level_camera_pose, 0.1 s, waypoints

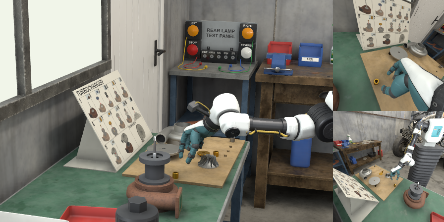R 70 578 1675, -31 94 -14, -41 0 91, 21, tips 15 22 125, 15 72 126, 6 44 74, -10 40 66, -22 39 60. Base. Camera 655, 0 25 97, 100 -2 0
R517645669469594486459500591021t500500500i500500500m500500500r500500500l500500500 B500500500

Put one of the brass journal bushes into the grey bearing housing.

R512651666469594486458500591021
